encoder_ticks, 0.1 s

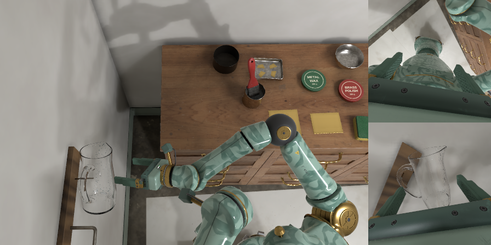R joints 133 11 -113 97 41 -47 -23, 653 97 257, 80 53 -27, 24 -70 -67, 110. L joints 169 13 -95 73 -93 152 -172, 346 49 467, 0 0 -100, 0 -100 0, 110. Torso joints 199. Camera 344 159 1302, 26 -27 -93, -71 -70 0
3564,2175,758,3153,2518,1518,1788,110,3969,2196,971,2879,985,3777,93,110,199

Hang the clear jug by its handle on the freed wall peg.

done
